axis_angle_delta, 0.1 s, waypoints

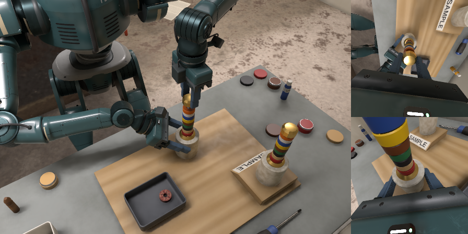R 448 167 70, 34 78 -53, 92 -40 1, 71. L 451 173 245, 1 0 -100, 100 8 1, 36. Base. Camera 932 -81 784, -60 27 -75, 40 92 0

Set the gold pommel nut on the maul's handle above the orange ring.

right position: 0.1 0.0 0.0; rotation: 0.04 0.97 -0.22 0.3; gripper: 6.2
left position: 0.0 0.0 -0.7; gripper: 0.0
base: 0.0 0.0 0.0
